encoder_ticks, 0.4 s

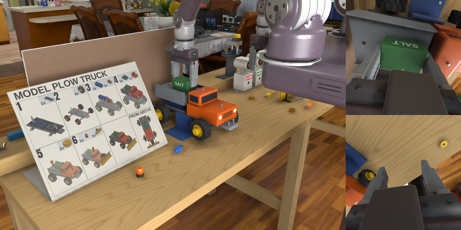R joints 8 24 29 112 2 14 21, 376 -230 1000, 1 1 -100, -50 -87 -1, 67. L joints -17 48 27 63 0 41 -72, 526 47 971, 0 0 -100, -100 -1 0, 79. Torso joints 844. Base. Camera -259 852 1329, 66 -63 -40, -69 -72 -2
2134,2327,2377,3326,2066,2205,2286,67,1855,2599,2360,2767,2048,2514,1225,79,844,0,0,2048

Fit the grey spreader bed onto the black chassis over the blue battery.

2134,2327,2377,3325,2066,2205,2286,67,1855,2602,2363,2767,2047,2508,1226,69,844,0,0,2048
